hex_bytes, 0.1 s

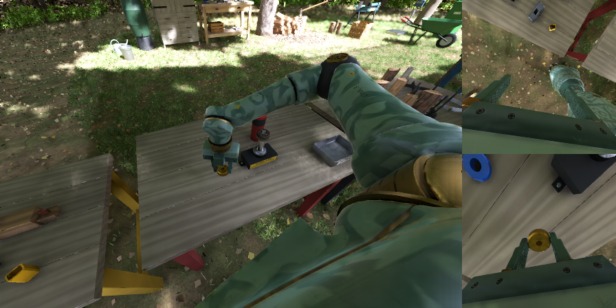R -30 459 330, 1 100 0, 99 -1 -15, 43. L -535 87 -150, 0 100 0, 83 0 56, 110. Base. Head -34 49. Camera 533, 0 75 66, 100 0 0

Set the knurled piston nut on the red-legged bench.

7F07F389F803800860B9C800800800800800800000800800800800800
